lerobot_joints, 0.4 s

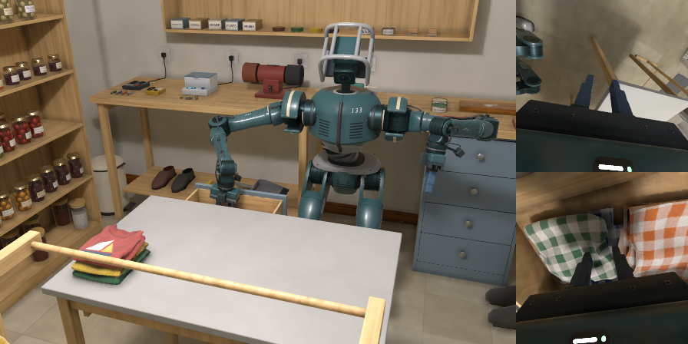R joints 58 70 -74 101 71 -83 32, 415 -407 706, -1 -13 -99, -1 99 -13, 35. L joints 96 81 -80 119 93 -89 -42, 410 350 923, 26 -8 -96, 95 19 24, 29. Torso joints 264. Base. Camera 1990 285 1661, -86 -30 -41, -32 95 -2
{"right_j1.pos": 58.1, "right_j2.pos": 70.2, "right_j3.pos": -74.1, "right_j4.pos": 101.4, "right_j5.pos": 70.7, "right_j6.pos": -82.8, "right_j7.pos": 31.8, "right_grip.pos": 32, "left_j1.pos": 96.5, "left_j2.pos": 81.5, "left_j3.pos": -80.4, "left_j4.pos": 118.8, "left_j5.pos": 93.0, "left_j6.pos": -88.6, "left_j7.pos": -41.8, "left_grip.pos": 26, "t1.pos": 263.9, "forward.pos": 0.0, "left.pos": 0.0, "turn_left.pos": 0.0}

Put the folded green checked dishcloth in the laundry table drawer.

{"right_j1.pos": 57.1, "right_j2.pos": 69.6, "right_j3.pos": -74.4, "right_j4.pos": 99.8, "right_j5.pos": 70.5, "right_j6.pos": -81.6, "right_j7.pos": 31.1, "right_grip.pos": 27, "left_j1.pos": 96.5, "left_j2.pos": 81.5, "left_j3.pos": -80.4, "left_j4.pos": 118.8, "left_j5.pos": 93.0, "left_j6.pos": -88.6, "left_j7.pos": -41.8, "left_grip.pos": 26, "t1.pos": 263.9, "forward.pos": 0.0, "left.pos": 0.0, "turn_left.pos": 0.0}
